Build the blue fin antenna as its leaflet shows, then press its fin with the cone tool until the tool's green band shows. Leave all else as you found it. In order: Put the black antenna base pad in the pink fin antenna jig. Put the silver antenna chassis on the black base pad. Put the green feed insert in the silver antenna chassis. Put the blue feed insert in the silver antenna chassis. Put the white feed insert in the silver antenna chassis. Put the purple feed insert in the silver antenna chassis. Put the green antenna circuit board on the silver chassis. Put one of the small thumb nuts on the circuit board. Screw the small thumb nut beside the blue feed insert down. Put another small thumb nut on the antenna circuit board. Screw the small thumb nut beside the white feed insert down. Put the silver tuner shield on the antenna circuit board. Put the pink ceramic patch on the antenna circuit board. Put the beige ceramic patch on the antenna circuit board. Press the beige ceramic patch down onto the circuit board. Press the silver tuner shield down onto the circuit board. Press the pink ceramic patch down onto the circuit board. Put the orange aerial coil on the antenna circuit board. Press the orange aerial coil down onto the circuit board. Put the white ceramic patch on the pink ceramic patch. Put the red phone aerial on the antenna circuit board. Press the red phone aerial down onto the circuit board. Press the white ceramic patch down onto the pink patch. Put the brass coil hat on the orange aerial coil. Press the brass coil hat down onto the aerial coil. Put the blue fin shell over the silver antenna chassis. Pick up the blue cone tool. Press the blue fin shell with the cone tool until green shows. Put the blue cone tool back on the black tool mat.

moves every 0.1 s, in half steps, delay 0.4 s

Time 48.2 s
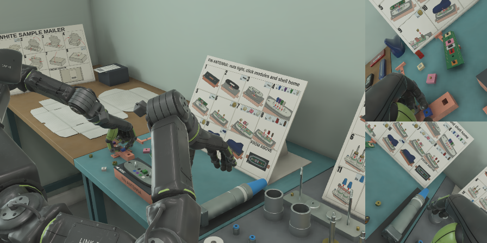C524 R503623457501600501569499573096t515488623i521606624m504606625r487607622l472604602e486609369 L441657558501600500419501441005t517471606i519444608m506457573r490460565l479461559e352592574

L499496498m500500497r500500497l500500498
L499490498m500500497r500500497l500500498
L499482498m500500497l500500498
L497476500m500500497r500499497l500499498
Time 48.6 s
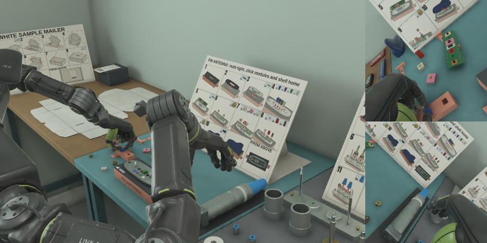C524 R503623457501600501569499573096t515488623i521606624m504606625r487607622l472604602e486609369 L441657558501600500419501441002t518467606i519444608m506457569r490460561l479460555e352592574

L498474501
L498472501t499498498m500499498l500499498
L498478501
L500488500r500499499l500499499
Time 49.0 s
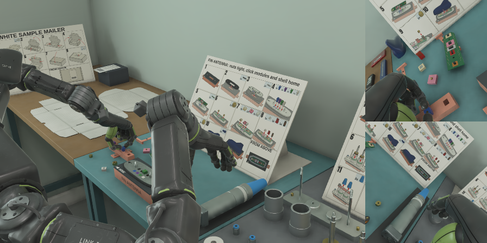C524 R503623457501600501569499573096t515488623i521606624m504606625r487607622l472604602e486609369 L441654558501600500419500441002t518467607i519444608m506457565r490460559l479460553e351591574

hold
hold
Lm500499499r500498499
L499488496e501488494
